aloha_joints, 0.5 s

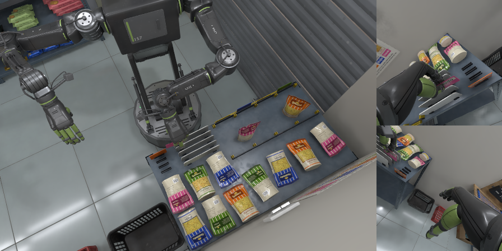R joints 74 93 -58 121 88 -68 19, 402 -380 245, -1 1 -100, 98 19 -1, 96, tips 15 -12 123, 21 106 124, 4 106 125, -13 107 122, -28 104 102. L joints 80 10 -89 90 41 -90 88, 538 -20 113, 4 4 -100, -99 -14 -5, 0, tips 15 -40 124, 24 -53 125, 6 -54 125, -10 -40 61, -21 -40 56. Torso joints 464. Base. Camera 919 -42 1170, -38 8 -92, 30 95 -4
[1.402, 0.182, -1.553, 1.574, 0.708, -1.567, 1.531, 0.00, 0.015, -0.040, 0.124, 0.024, -0.053, 0.125, 0.006, -0.054, 0.125, -0.010, -0.040, 0.061, -0.021, -0.040, 0.056, 1.284, 1.620, -1.011, 2.109, 1.530, -1.187, 0.335, 1.00, 0.015, -0.012, 0.123, 0.021, 0.106, 0.124, 0.004, 0.106, 0.125, -0.013, 0.107, 0.122, -0.028, 0.104, 0.102, 0.464, 0.000, 0.000, 0.000]

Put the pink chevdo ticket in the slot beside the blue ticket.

[1.440, 0.617, -1.553, 2.004, 0.743, -1.612, 1.477, 0.00, 0.016, -0.044, 0.123, 0.023, -0.050, 0.124, 0.006, -0.054, 0.125, -0.010, -0.040, 0.062, -0.021, -0.040, 0.056, 1.284, 1.619, -1.009, 2.107, 1.531, -1.190, 0.334, 1.00, 0.015, -0.012, 0.123, 0.021, 0.106, 0.124, 0.004, 0.106, 0.125, -0.013, 0.107, 0.122, -0.028, 0.104, 0.102, 0.463, 0.000, 0.000, 0.000]
